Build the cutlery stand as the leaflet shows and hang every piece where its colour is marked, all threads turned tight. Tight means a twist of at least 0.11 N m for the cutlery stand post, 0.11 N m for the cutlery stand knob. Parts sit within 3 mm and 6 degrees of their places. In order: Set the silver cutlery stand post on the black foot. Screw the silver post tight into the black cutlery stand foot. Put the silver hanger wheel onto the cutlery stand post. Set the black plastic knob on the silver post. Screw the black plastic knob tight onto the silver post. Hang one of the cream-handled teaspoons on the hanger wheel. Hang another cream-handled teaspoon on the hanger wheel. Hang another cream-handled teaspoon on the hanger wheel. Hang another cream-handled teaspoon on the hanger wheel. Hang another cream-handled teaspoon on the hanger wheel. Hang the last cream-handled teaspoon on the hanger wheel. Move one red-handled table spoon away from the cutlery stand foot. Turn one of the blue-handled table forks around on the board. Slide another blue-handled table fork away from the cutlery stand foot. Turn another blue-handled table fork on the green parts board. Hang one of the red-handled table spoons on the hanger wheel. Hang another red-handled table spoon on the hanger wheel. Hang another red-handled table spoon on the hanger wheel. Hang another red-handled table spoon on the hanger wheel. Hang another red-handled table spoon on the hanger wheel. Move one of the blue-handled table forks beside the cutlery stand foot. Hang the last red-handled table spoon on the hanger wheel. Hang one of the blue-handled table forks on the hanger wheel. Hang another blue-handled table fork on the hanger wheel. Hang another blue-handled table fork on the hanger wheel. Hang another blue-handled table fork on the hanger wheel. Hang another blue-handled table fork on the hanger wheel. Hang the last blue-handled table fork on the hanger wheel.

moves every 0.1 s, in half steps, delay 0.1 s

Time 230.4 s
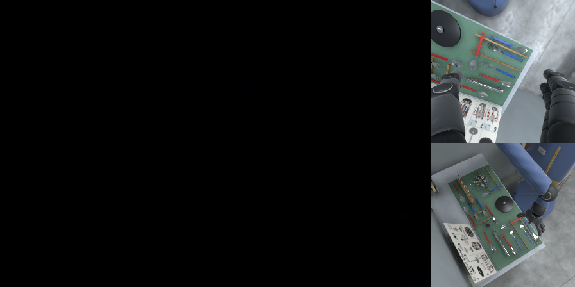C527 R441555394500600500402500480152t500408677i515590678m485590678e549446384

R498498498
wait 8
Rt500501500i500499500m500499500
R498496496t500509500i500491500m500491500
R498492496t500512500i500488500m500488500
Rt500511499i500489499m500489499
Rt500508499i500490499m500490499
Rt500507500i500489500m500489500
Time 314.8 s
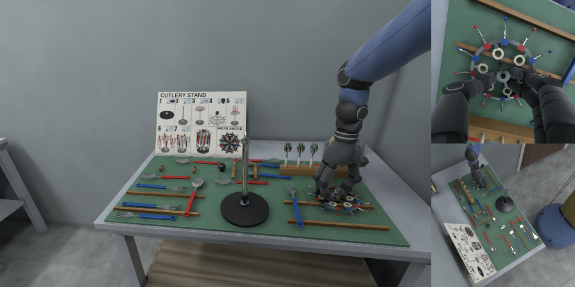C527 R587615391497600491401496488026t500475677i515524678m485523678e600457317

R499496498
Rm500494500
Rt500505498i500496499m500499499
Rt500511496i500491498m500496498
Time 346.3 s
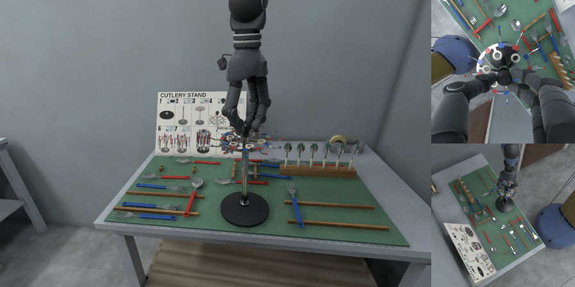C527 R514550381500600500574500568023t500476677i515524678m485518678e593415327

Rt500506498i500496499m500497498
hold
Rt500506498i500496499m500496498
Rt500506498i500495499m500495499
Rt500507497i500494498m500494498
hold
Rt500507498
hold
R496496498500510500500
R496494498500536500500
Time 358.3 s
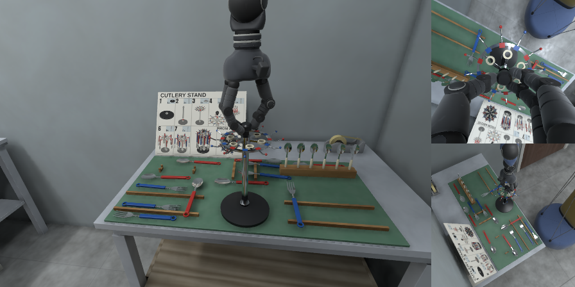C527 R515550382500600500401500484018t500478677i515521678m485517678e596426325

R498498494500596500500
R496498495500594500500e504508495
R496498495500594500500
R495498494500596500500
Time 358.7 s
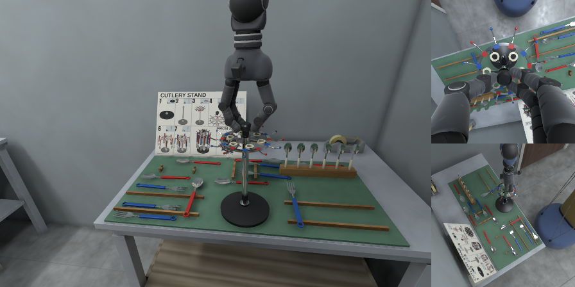C527 R515550382500600500416500554018t500478677i515521678m485517678e597428324

R495498494502596499500e504512495
R494498495502596499500e505508494
R494498495500596500500e505510494
R495496496500592500500e505510494
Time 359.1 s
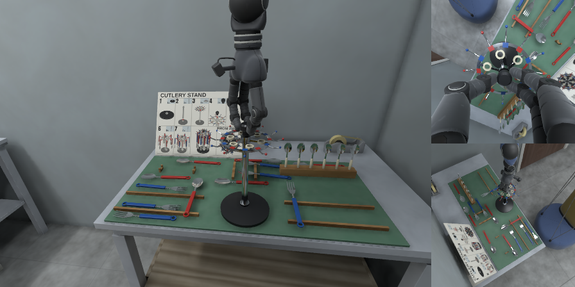C527 R515550381500600500473500596018t500479677i515522678m485517678e597430324

R495498496500578500500
R495498496500558500500
R496498498500532500500
hold
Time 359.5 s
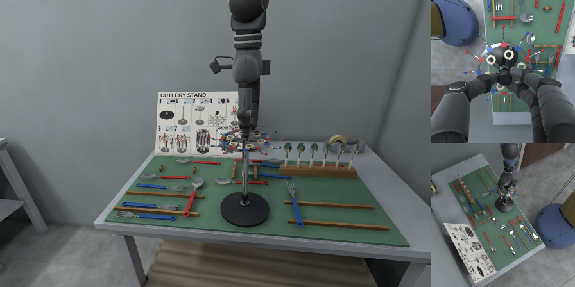C527 R515550381500600500525500597018t500479677i515522679m485517678e598432323

Ri500489496m500494498
Rt500509497i500491497m500496499
Rt500506498i500494498m500497499
Rt500501500i500498500m500499500
Rt500499500i500501500m500501500
R496498498t500498500i500502500m500502500
Rt500497500i500503500m500504500
Rt500496500i500504500m500504500
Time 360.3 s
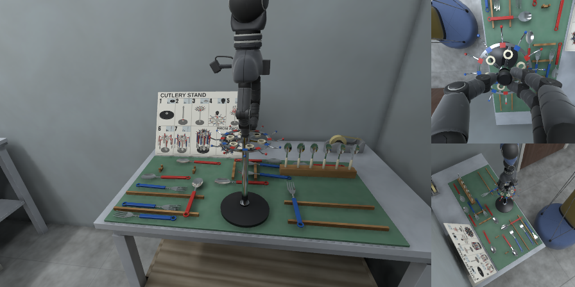C527 R515550381500600500526500597022t500477677i515524679m485519678e598432323

hold
Ri500501500
R496496498502492499500i500499500m500502500
R497496500502468499500m500502500e504496495
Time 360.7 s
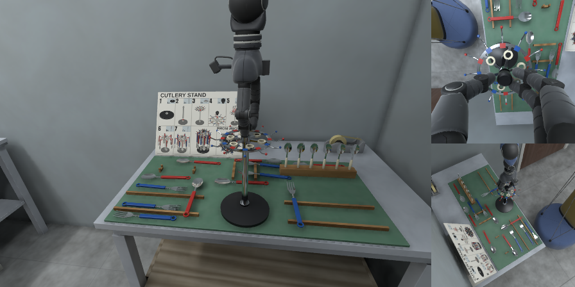C527 R515550381500600500526500597029t500473677i515527679m485523678e598432323

R499496498500444500500
R499496498500424500500e500492497
R499498498500410500500
R497498500500404500500
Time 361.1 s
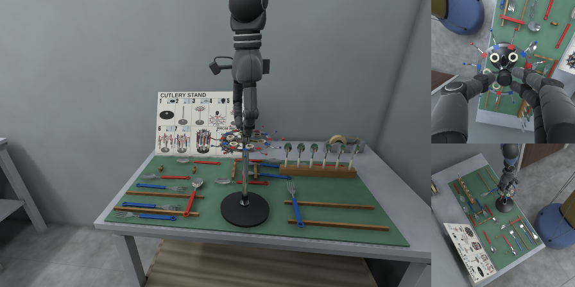C527 R515550381500600500488500599030t500473677i515526679m485524678e598431323

R497500500499404498500e502498499
R497496500499404498500
R496496501500404500500e500492497
R496496501500404500500
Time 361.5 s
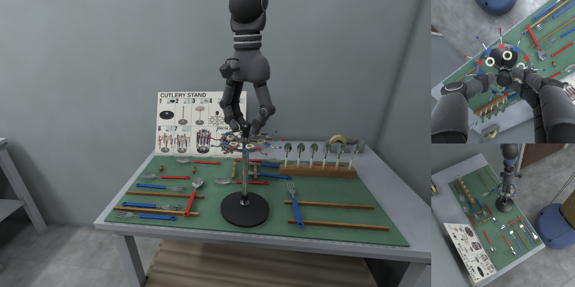C527 R515550382500600500425500566030t500473677i515526679m485525678e597429324

R497496500499404498500e498492504
R497496500500404500500
R497498500500406500500e502492496
R498500497500404500500
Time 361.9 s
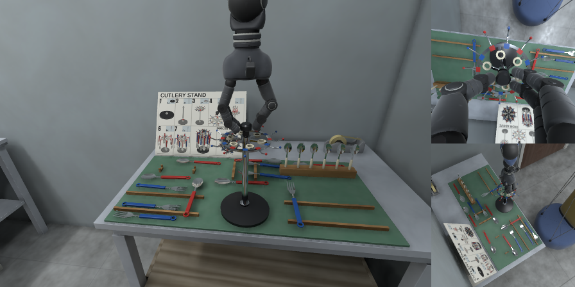C527 R514550382500600500400500500030t500473677i515526679m485525678e597427325

R494496499500404500500
R496496498499404498500e498490504
R496498498499404498500
R496498498500404500500e500492497
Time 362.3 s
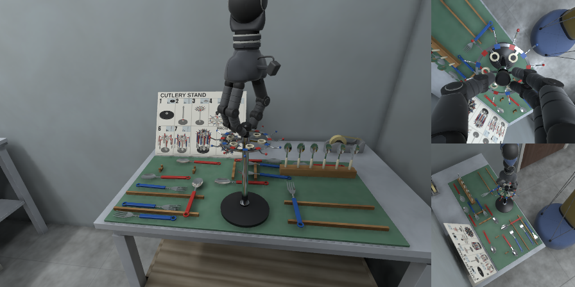C527 R514550382500600500426500433030t500473677i515526679m485525678e596425326

R495498496500404500500
R496494498500404500500e502492496
R498496497500404500500
R496498495500404500500e498492501
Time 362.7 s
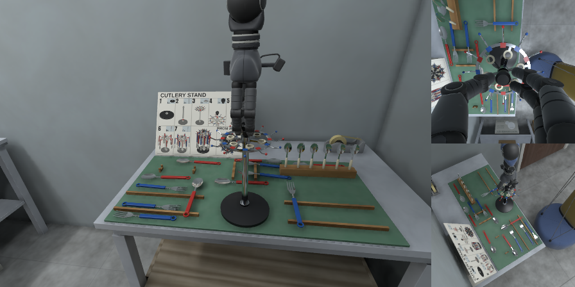C527 R514550382500600500489500401030t500473677i515526679m485525678e595423326

R495496496500406500500
R496496498500404500500
R498500497500404500500e499494498
R498496497500404500500
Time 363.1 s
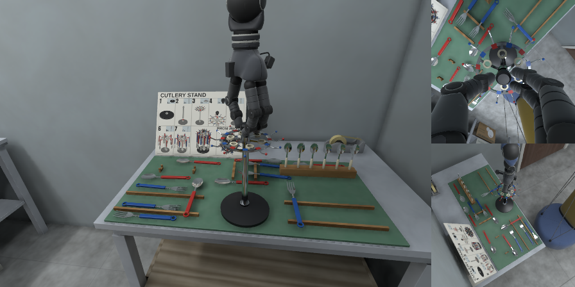C527 R514550382500600500558500418030t500473677i515526679m485525678e595421327

R498496497500404500500
R499498496500404500500e501492494
R499498496500406500500
R498496497500404500500
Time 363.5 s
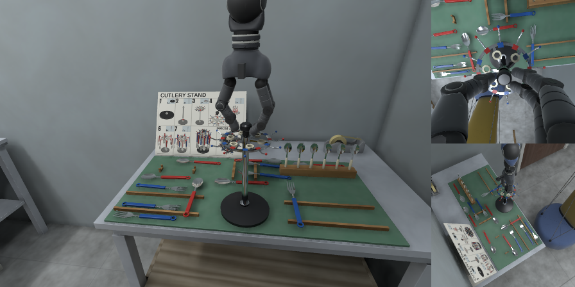C527 R514550381500600500597500477030t500473677i515526679m485525678e594419327

R499496498500404500500e500490497
R500498497499410498500
R499496498499422498500
R498496497500444500500t500506500i500494500m500495500
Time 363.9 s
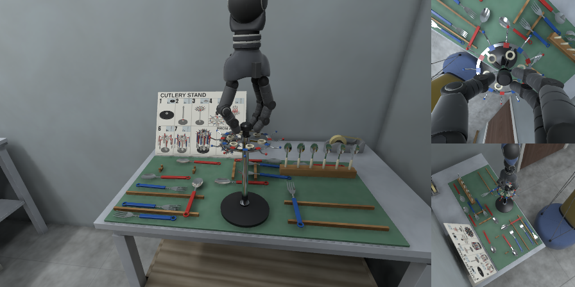C527 R514550381500600500589500546030t500473677i515526679m485525678e593416327

R499496498500474500500
Rt500506500i500493500m500495500
Rt500501499i500499499m500495500
R496498498m500495500
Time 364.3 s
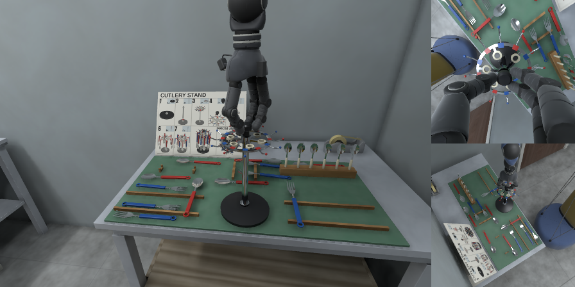C527 R514550381500600500574500567021t500477678i515522679m485520678e593416327

Rm500498500
Rt500507498i500493498m500498498
Rt500510497i500490498m500495498
Rt500511497m500494498
Rm500494498
Ri500490497
Rm500494498
Rm500493498
R498496497500512500500
R496496498500536500500t500510496m500493497e503504498
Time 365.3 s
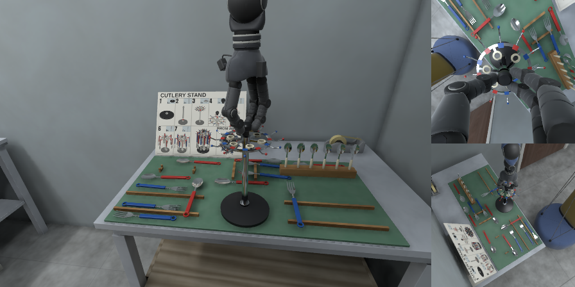C527 R514550381500600500575500567019t500478677i515522679m485518678e593416327

R496498498500562500500t500511496
R496498498500582500500i500489496m500492497e505512496
R496496498500592500500t500512496i500488496
R497496500500596500500e508514491
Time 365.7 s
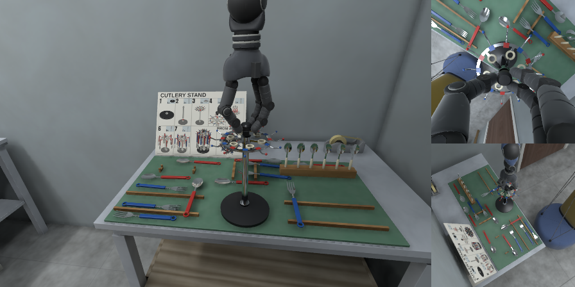C527 R514550381500600500595500530019t500478677i515522679m485518678e594417327

R497496500502598499500m500492497
R496496498502598499500e505512496
R496498498500596500500
R499498498500596500500e505512494
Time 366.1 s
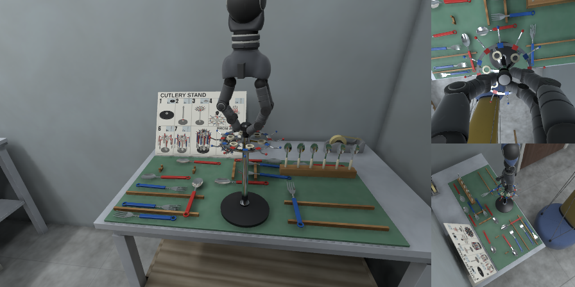C527 R514550381500600500591500459019t500478677i515521679m485518678e594419327

R499496498500596500500
R498496497502596499500e507512492
R498498497502598499500
R499498498500598500500e502512499
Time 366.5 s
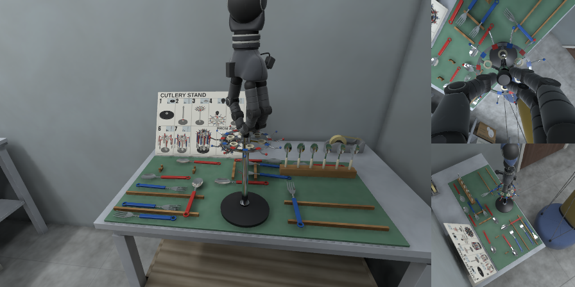C527 R514550382500600500541500409019t500478677i515521678m485517677e595422326

R499498498500596500500
R498498497500594500500
R498498497500596500500e504512495
R498498497500598500500
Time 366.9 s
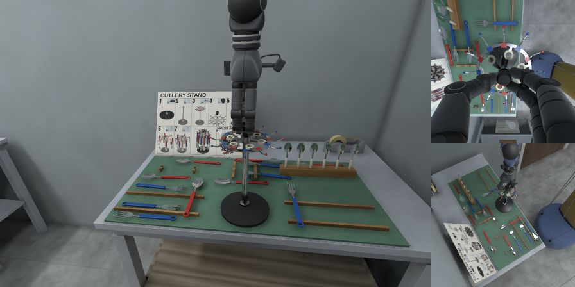C527 R514550382500600500471500404019t500478677i515521678m485517677e596424326

R499498496500596500500
R499498496500596500500e504510495
R499498496500596500500
R496498495500596500500
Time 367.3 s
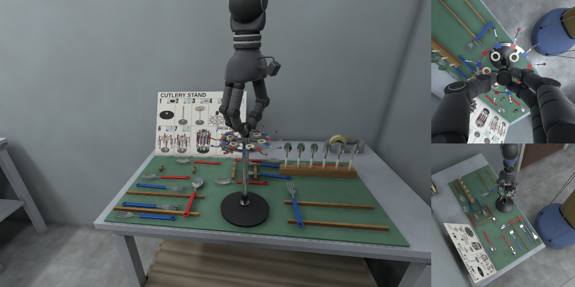C527 R515550382500600501414500448019t500478677i515521678m485517677e596426325

R496498495500596500500e507514492
R496498495500596500500
R496498495500596500500e507510492
R496498495500596500500
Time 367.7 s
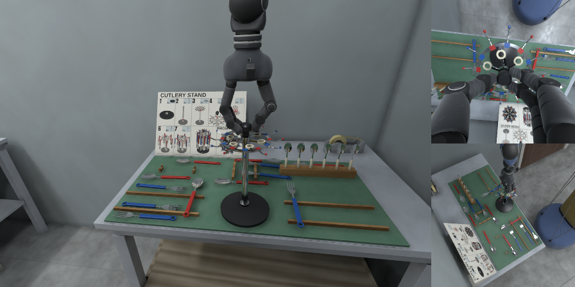C527 R515550382500600500402500519019t500478677i515521678m485517677e597428324

R495498494500596500500e505508494
R495496494500594500500e504506495
R494496495500596500500e507512492
R495498496500596500500e507512492
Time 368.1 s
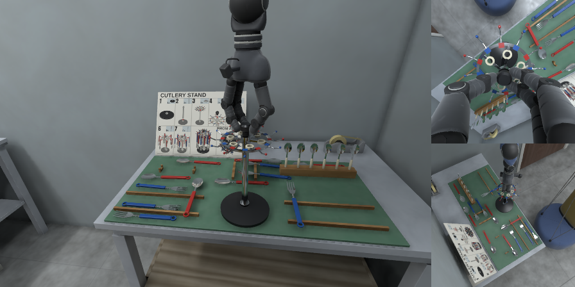C527 R515550382500600500439500579019t500478677i515521678m485517677e597429324

R495498496500596500500
R494496495500588500500
R495496496500572500500e504504495
R495498496502550499500
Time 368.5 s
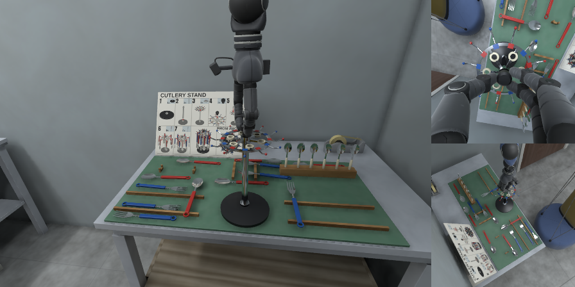C527 R515550381500600500504500600019t500478677i515521679m485517677e598432323

hold
R496496498500504500500
hold
Ri500489497
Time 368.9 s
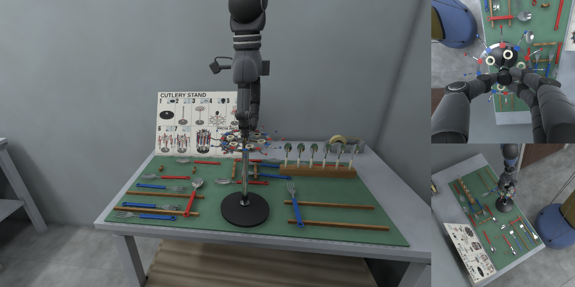C527 R515550381501600500527500596019t500478677i515522679m485518678e598432324

Rt500506498i500495499m500496499
Rt500499500i500501500m500501500
Rt500498500i500501500m500502500
Rt500497500i500503500m500503500
Rt500496500i500503500m500504500
Ri500503500
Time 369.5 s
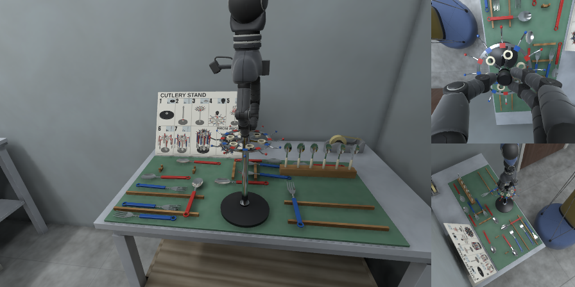C527 R515550381500600500527500596024t500476677i515524679m485521678e598432324

hold
Ri500500499m500502500
R499498498500484500500
R499498498500458500500
R497498500500434500500m500501500
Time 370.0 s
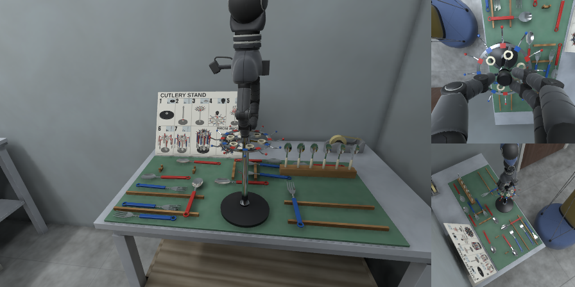C527 R515550381500600500522500598029t500473677i515526678m485524678e598432324

R497496500500416500500e504496495
R497496500500406500500
R497496500500404500500e502492496
R497498500500406500500t500501500
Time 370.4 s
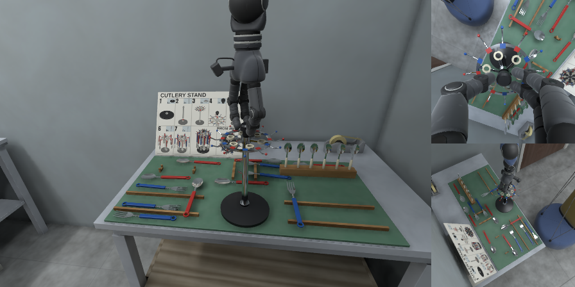C527 R515550382500600500463500593029t500473677i515526678m485525678e598431324

R497498500500404500500e498490501
R497496500500404500500
R497496500500404500500
R496500498500404500500e500498497
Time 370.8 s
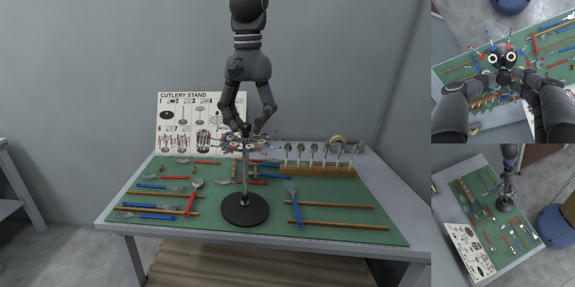C527 R515550382500600500411500546029t500474677i515526678m485525678e597428324

R497496500500404500500
R496496498500404500500e497490502
R494496499500406500500
R494498499502404499500
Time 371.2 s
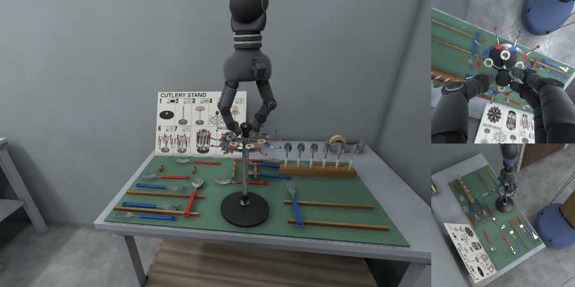C527 R515550382500600500403500475029t500474677i515526678m485525678e597427325

R496498498502406499500e499496498
R496496498500404500500t500500499
R498496497500404500500
R496496498500412500500e498492501
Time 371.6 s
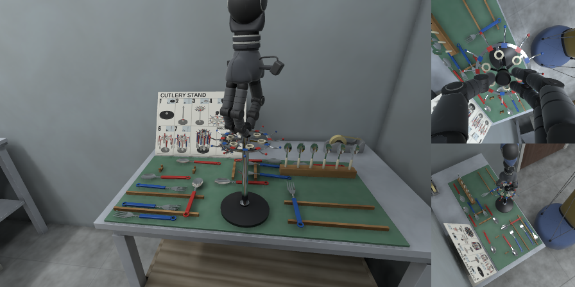C527 R514551382500600500444500417029t500474677i515526678m485525678e596425326

R496498498500426500500
R496496498500450500500i500495500m500495500
R498498497500478500500t500499500
Ri500495500m500495500
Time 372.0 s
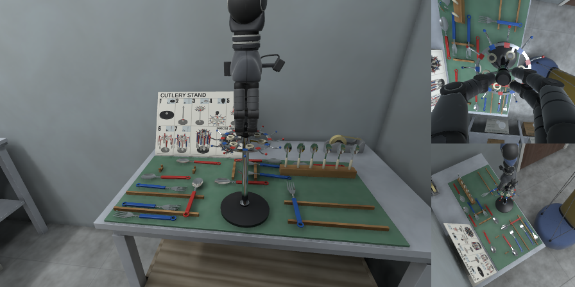C527 R514551382500600500495500400028t500474676i515525678m485524678e595423326

Ri500495500m500495500
Ri500495500m500495500
Ri500499500m500495500
Rm500495500
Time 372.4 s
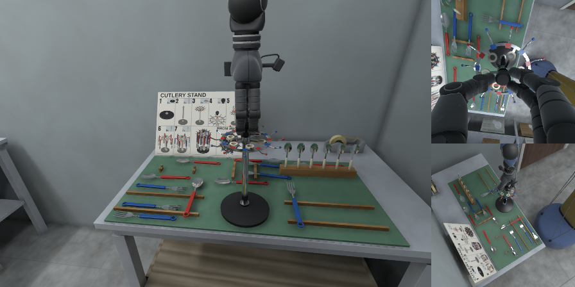C527 R514550382500600500498500400023t500473676i515520678m485518678e596423326

Ri500498499m500499499
Rt500503499i500495498m500497498
Rt500507498i500492498m500495498
Rt500511497i500490497m500492497
Ri500490497m500492497
Ri500490496m500492497
Rt500509497i500489496m500492497
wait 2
R499496498502524499500
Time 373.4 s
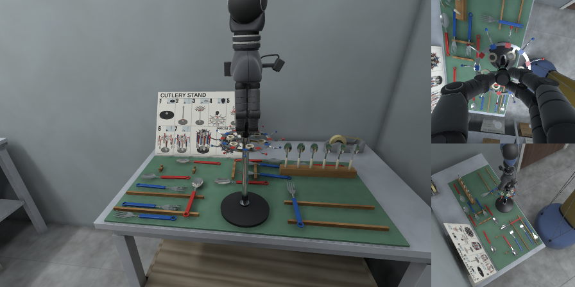C527 R514551382500600500497500400018t500476676i515518678m485514677e596423326

R499496498502552499500e500504497
R497496500500574500500
R499496498500590500500
R499496498500596500500e504510495
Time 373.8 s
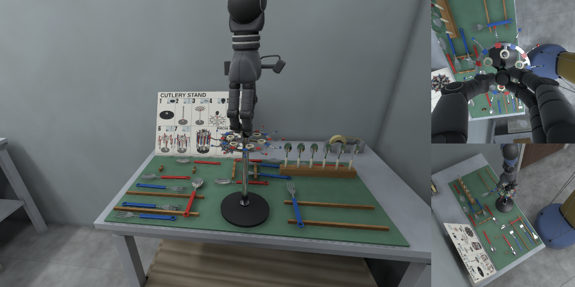C527 R514551382500600500456500410018t500475676i515518678m485514677e596424326

R500496497500596500500
R500496497500596500500
R500496497500596500500e506512491
R500496497500592500500
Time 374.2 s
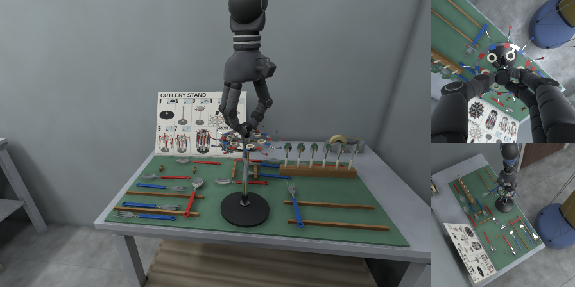C527 R514551382500600500407500462018t500475676i515518678m485514677e597427325

R499496496499576498500
R499496496499552498500
R498496497502524499500e504500495
hold
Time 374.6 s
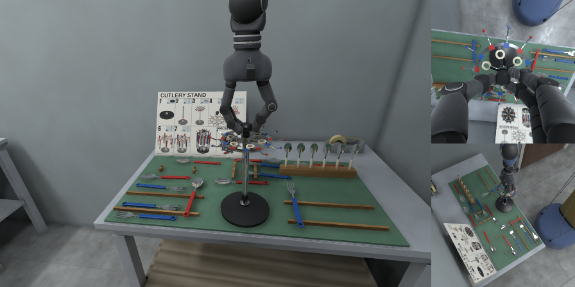C527 R515551382500600500401500511018t500475676i515518678m485514677e597428325

hold
hold
R498498497499502498500t500514495i500486495m500489496
R498498494497508500500t500518493i500483493m500486494
R498500494498516501500t500519493i500482493m500485494
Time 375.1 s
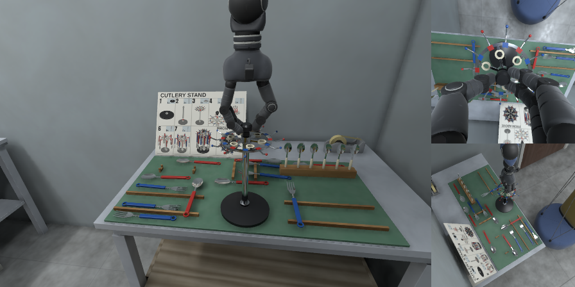C527 R514551382500600501401500513018t500476676i515518678m485514677e597428325

R499502496500522500500
R498502494500526500500
R498502494500528500500
R498502494499528498500
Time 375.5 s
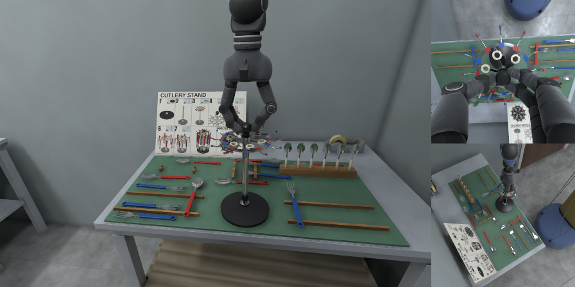C527 R515551382500600500404500528017t500476676i515518678m485514677e597429324

R498502494499526498500
R498502494500528500500
R497502492500528500500
R497502492499528498500
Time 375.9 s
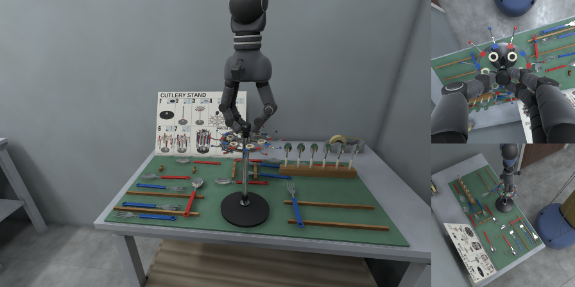C527 R515551382500600500413500549017t500476676i515518678m485514677e597430324

R497502492499528498500
R498502494500528500500
R498502494500528500500
R497502492500528500500
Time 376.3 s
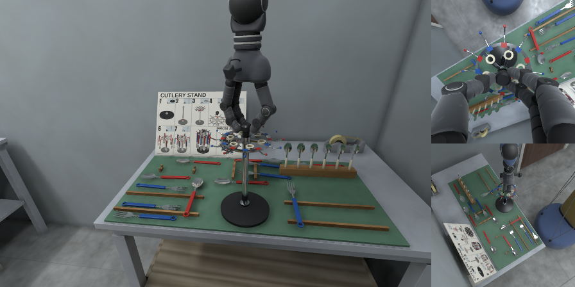C527 R515551382500600500425500566017t500476676i515518678m485514677e598431323

R497500492500528500500
R497502492499524498500
R497502492499516498500
R495502494500512500500
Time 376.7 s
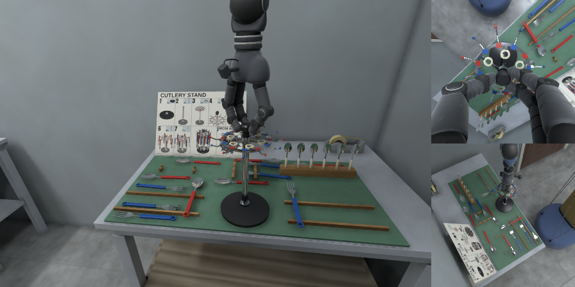C527 R515551382500600501440500580017t500477675i515518678m485514677e598432323

R495502494498510501500
R498496497500500500500
hold
hold
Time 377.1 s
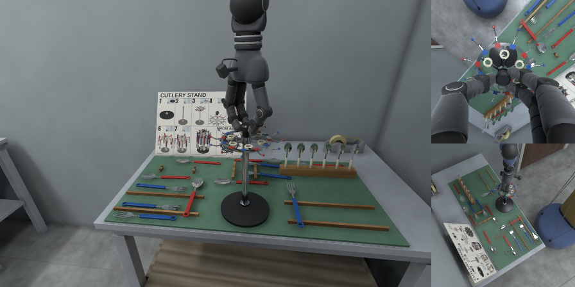C527 R515551382500600501444499583017t500476676i515518678m485514677e598432323

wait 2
Rt500516494i500483494m500487495
Rt500507498i500492498m500494498
Rt500499500i500501500m500501500
Rt500498500i500502500m500502500
Rt500497500i500503500m500503500
hold
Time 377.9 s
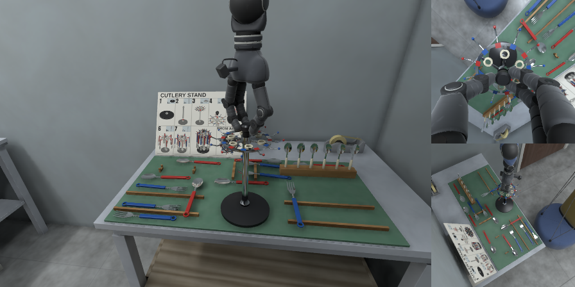C527 R515551382500600501444499583022t500474676i515520678m485516678e598432323

R496498498i500502500m500502500
Rt500501500
Rt500503500
hold
Rm500501499
hold
Rt500502499
hold
R497488500m500499500
R497476500e501478494
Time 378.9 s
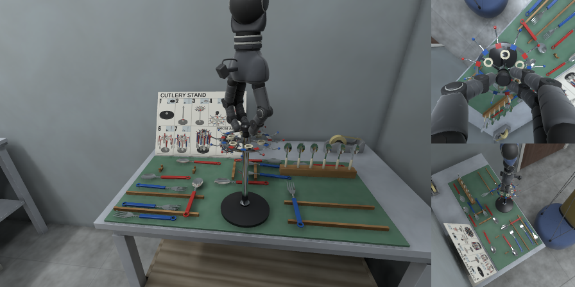C527 R515551382500600501443500582023t500475676i515522678m485519677e598432323

R504464502e501458492
R514458509t500499501i500498500m500501501e503460488
R533470525t500503500i500495499m500499500e510478480
R555496541500504500500t500498501i500498500m500501501e512502479
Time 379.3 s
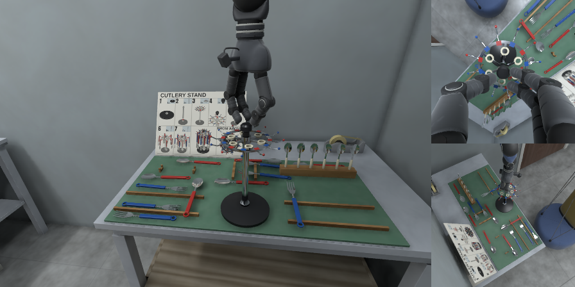C527 R516544383500600501443499582022t500476675i515522678m485519677e598425322

R576518558500512500500t500501500i500498499m500499500e509514486
R587536570500522500500t500508497i500493497m500493498e507522492
R586548576502532499500t500503500i500501500m500501500e499528506
R583554578500542497500t500504499i500496499m500497499e493532518
